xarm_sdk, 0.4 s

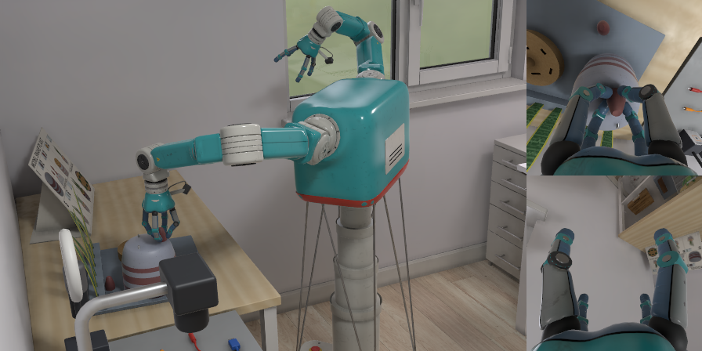R 328 -279 434, 65 1 -76, 53 72 46, 126, tips 0 -73 123, 72 0 123, 0 72 123, -72 0 123. L 341 554 155, 0 1 -100, -95 -32 0, 18, tips 0 16 122, 13 0 122, 0 -16 122, -20 0 122. Base. Camera -674 1853 920, 44 -82 -35, -89 -46 -5
right.set_servo_cartesian([327.7, -279.0, 434.3, 149.1, 27.1, 128.4])
right.set_gripper_position(850)
right.move_thumb(0.0, -72.6, 123.2)
right.move_index(72.4, 0.0, 123.2)
right.move_middle(0.0, 72.4, 123.3)
right.move_ring(-72.5, 0.0, 123.2)
left.set_servo_cartesian([340.9, 553.7, 155.2, -179.8, 0.6, -71.3])
left.set_gripper_position(121)
left.move_thumb(0.0, 15.6, 121.9)
left.move_index(12.6, 0.0, 121.5)
left.move_middle(0.0, -15.8, 122.2)
left.move_ring(-20.4, 0.0, 122.4)
base.move(0.0, 0.0, 0.0)

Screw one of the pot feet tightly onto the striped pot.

right.set_servo_cartesian([328.4, -277.9, 434.3, 149.1, 27.1, 128.4])
right.move_thumb(0.0, -72.5, 123.2)
right.move_index(72.3, 0.0, 123.3)
right.move_middle(0.0, 72.3, 123.3)
right.move_ring(-72.3, 0.0, 123.3)
left.set_servo_cartesian([342.0, 556.8, 152.2, -180.1, 0.7, -114.3])
left.set_gripper_position(23)
left.move_thumb(0.0, -7.6, 106.9)
left.move_index(-17.4, 0.0, 99.5)
left.move_middle(-2.0, 17.1, 97.7)
left.move_ring(15.5, 0.0, 97.5)
base.move(0.1, 0.0, 0.0)
